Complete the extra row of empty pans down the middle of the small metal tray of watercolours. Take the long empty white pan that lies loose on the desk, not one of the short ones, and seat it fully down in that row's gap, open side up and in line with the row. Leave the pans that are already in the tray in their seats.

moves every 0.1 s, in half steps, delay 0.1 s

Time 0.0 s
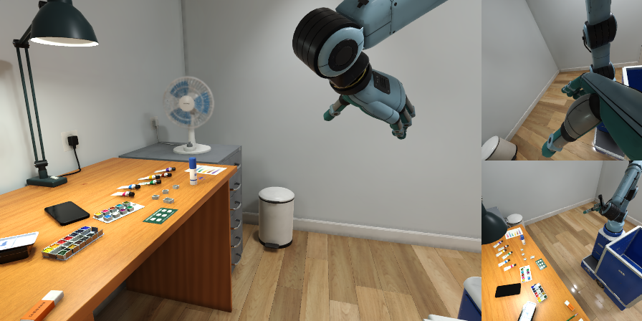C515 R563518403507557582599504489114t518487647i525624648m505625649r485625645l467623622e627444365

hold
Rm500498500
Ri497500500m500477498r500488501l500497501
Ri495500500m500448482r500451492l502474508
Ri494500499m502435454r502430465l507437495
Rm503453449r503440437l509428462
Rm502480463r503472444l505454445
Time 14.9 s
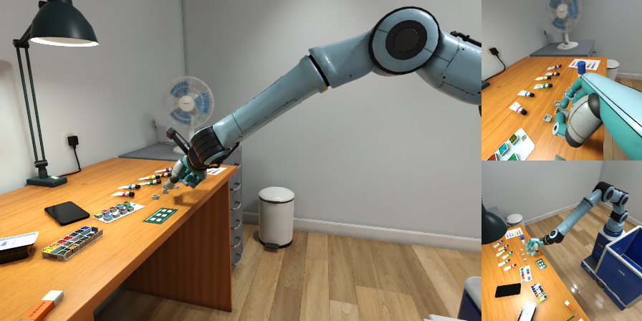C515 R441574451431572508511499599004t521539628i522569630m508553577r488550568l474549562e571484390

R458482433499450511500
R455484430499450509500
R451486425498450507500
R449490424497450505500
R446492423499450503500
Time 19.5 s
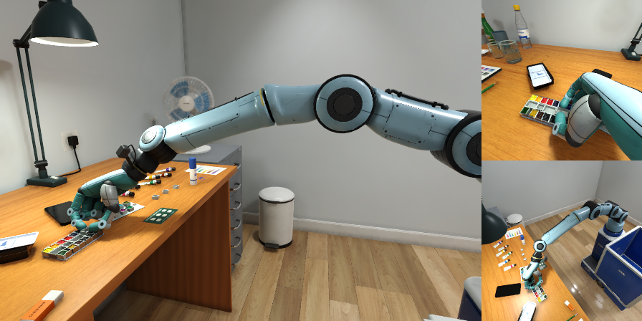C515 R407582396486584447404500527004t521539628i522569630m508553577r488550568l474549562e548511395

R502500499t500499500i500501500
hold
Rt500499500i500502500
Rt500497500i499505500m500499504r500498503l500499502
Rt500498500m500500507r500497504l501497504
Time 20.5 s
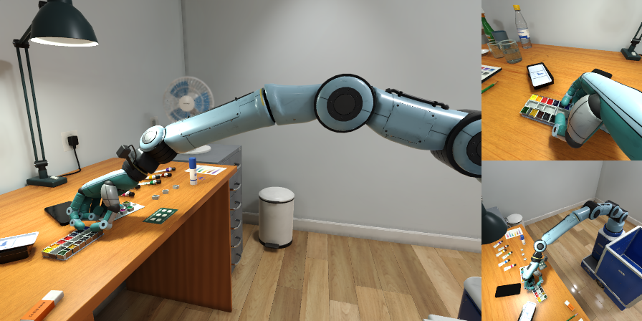C515 R408582396486584447404500527009t521537628i521575630m507552586r488548577l474547567e549511395

Rl501500502
Rl501500502
hold
R500490500t500496500i500503500l500500502
R502474499t499492501i499507499
R510454505496500501500t499490501i499510499
R521434512487500504500t499491500i499509500
R534426523477500507500i499505500
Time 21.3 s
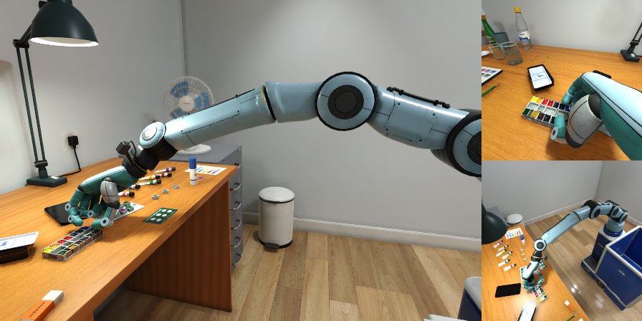C515 R408579396485584447404500527019t520530629i520582629m507552588r488548578l474546571e549509395

R547428529469500510500
R555438535467500508500
R557450535469500510500
R552462532475500508500
R543474524481500506500
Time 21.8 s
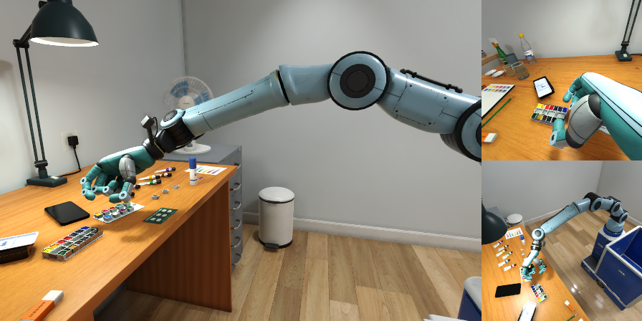C515 R417565401481571432404500527026t520525628i519587629m507552588r488548578l474546571e557500401

R531484518
R518492509
hold
hold
hold
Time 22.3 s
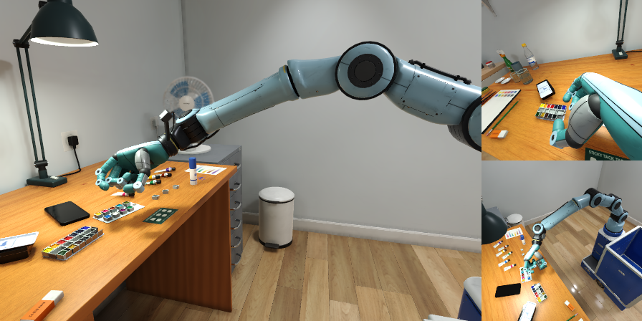C515 R423561404479565427404499527026t520525628i519587629m507552588r488548578l474546571e562496403

hold
R500500500498500501500
hold
hold
hold
hold
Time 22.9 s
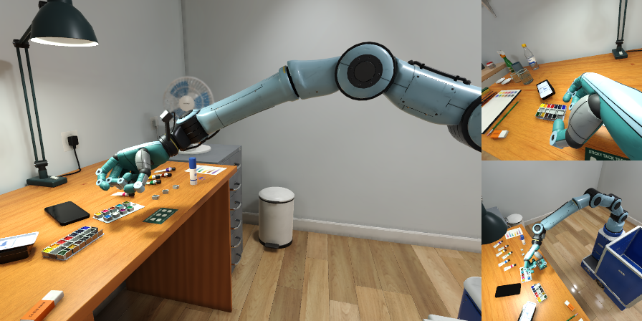C515 R423561404479564426404500527026t520525628i519587629m507552588r488548578l474546571e562496404

hold
hold
hold
hold
hold
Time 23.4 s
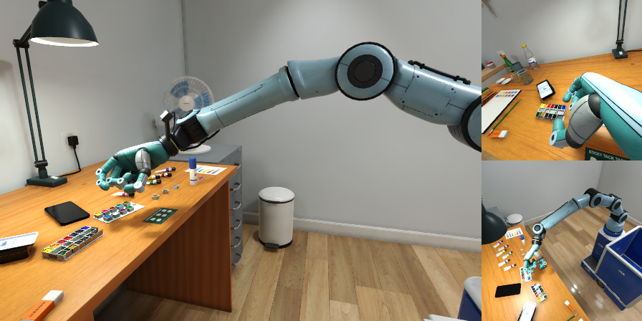C515 R423561404479564426404500527026t520525628i519587629m507552588r488548578l474546571e562496404

hold
hold
hold
hold
hold
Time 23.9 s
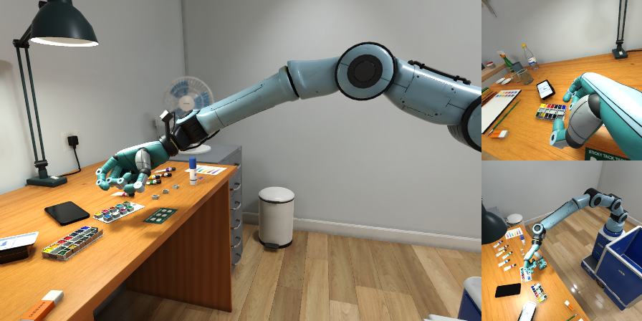C515 R423561404479564426404500527026t520525628i519587629m507552588r488548578l474546571e562496404

done
